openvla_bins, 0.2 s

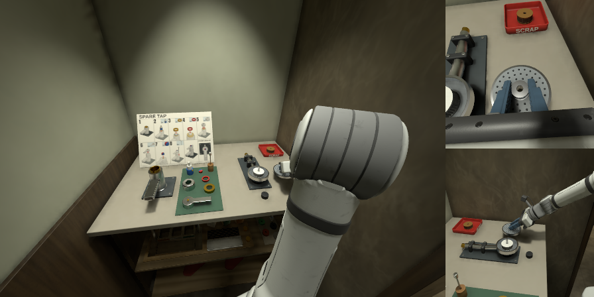R 301 94 739, -2 17 99, 100 -5 3, 25. Base. Camera 1369, 0 -87 -49

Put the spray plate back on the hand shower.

114 108 116 136 150 134 0 128 128 128
